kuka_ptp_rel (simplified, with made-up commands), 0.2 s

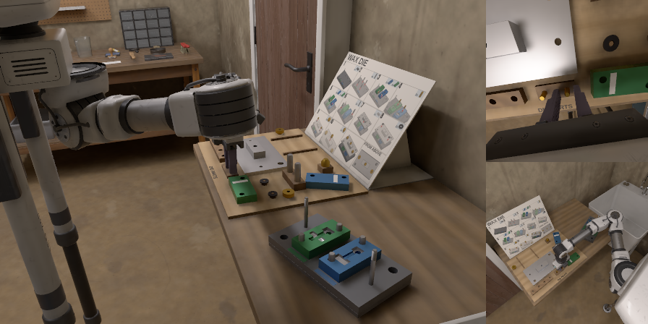R joints 54 100 -93 134 95 -80 80, 579 78 36, 0 0 -100, -2 -100 0, 26. Torso joints 613. Base. Camera 305 -868 519, 28 86 -43, 94 -33 -5

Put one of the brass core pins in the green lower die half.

GRIP(0.0)
